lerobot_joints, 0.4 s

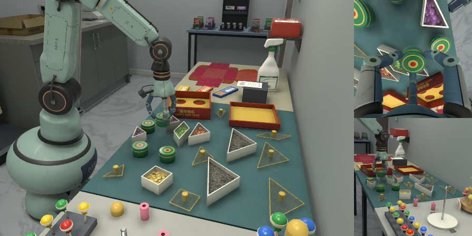R joints -5 -4 124 -1 49 -104, 331 33 89, 0 1 -100, -35 94 1, 52, tips 0 -34 146, 29 16 146, -30 17 146. Torso joints 167. Base. Camera 492 -881 537, -10 89 -44, 99 12 0
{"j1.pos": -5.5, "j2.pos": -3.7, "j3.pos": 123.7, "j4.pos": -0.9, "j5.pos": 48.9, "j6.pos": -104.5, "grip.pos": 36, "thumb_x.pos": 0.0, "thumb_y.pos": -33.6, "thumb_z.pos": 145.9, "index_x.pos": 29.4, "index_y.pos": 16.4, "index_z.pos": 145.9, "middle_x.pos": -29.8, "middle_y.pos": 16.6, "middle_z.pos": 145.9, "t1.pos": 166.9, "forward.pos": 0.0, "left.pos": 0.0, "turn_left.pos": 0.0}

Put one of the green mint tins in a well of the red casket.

{"j1.pos": -19.8, "j2.pos": 3.1, "j3.pos": 111.4, "j4.pos": -4.3, "j5.pos": 55.5, "j6.pos": -86.9, "grip.pos": 26, "thumb_x.pos": 0.0, "thumb_y.pos": -26.8, "thumb_z.pos": 143.9, "index_x.pos": 20.3, "index_y.pos": 11.4, "index_z.pos": 142.8, "middle_x.pos": -20.5, "middle_y.pos": 11.5, "middle_z.pos": 142.8, "t1.pos": 166.9, "forward.pos": 0.0, "left.pos": 0.0, "turn_left.pos": 0.0}
